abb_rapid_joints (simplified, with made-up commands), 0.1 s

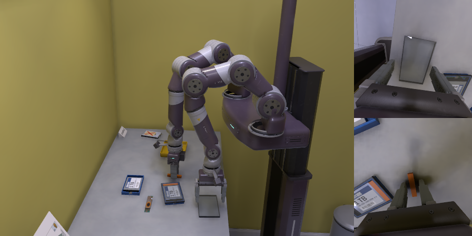R joints -19 49 48 81 3 2 -145, 362 -82 836, 0 0 -100, -33 -94 0, 32. L joints -10 44 50 109 1 -23 -89, 252 157 860, 0 0 -100, 99 -15 0, 94. Torso joints 854. Base. Camera 570 1360 1736, -14 -91 -39, -99 15 1
T_ROB_R: MoveAbsJ [-19.4,48.5,48.2,80.9,3.1,2.3,-144.6], v10, fine, tool0;
T_ROB_R: g_MoveTo 32.3;
T_ROB_L: MoveAbsJ [-10.0,43.7,50.2,108.8,0.7,-22.6,-89.2], v10, fine, tool0;
T_ROB_L: g_MoveTo 93.5;
Set_torso [854.2];
Set_base [0.0,0.0,0.0];

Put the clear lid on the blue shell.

T_ROB_R: MoveAbsJ [-19.3,48.5,48.2,80.9,3.1,2.3,-144.6], v20, fine, tool0;
T_ROB_R: g_MoveTo 9.3;
T_ROB_L: g_MoveTo 94.0;
Set_base [-0.1,0.0,0.0];
